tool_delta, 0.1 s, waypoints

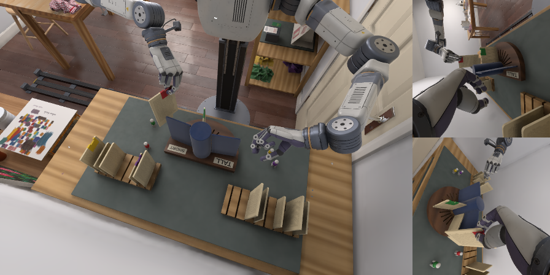R -134 544 461, -24 91 -33, 73 -6 -69, 0, tips 15 39 123, 24 54 125, 6 54 125, -10 43 56, -22 42 51. L 162 581 235, -61 67 -42, 57 -1 -82, 16, tips 15 -31 124, 24 -62 126, 6 -63 125, -10 -40 66, -21 -39 60. Base. Camera 1678, -1 89 45, 100 1 0

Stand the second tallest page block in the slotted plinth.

R616539462510498521500t502516494i498492497m499492496r500500500l501499501 L505535515471485471499t500499500i500500500m500500500r500499500l500500500 B500500500
